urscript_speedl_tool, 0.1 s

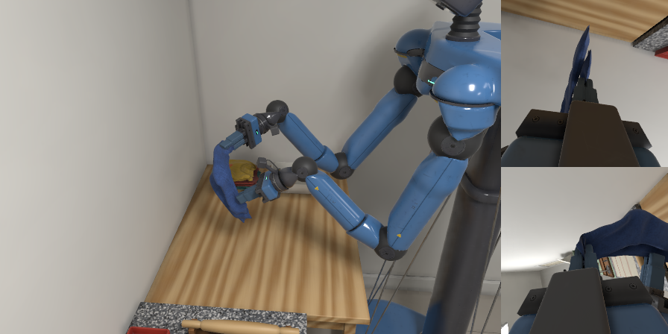R -98 519 1073, -74 24 -63, 15 97 20, 7. L -57 676 1033, -85 51 16, -16 5 -99, 3. Base. Camera 937, -2 48 88, 100 5 0

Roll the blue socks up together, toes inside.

speedl(in_tool([0.000, 0.000, 0.000, 0.00, 0.00, 0.00]), a=5) # right
rq_move(241) # right
speedl(in_tool([-0.006, -0.002, -0.010, 0.00, 0.00, 0.00]), a=5) # left
rq_move(240) # left
set_base([0.000, 0.000, 0.00])
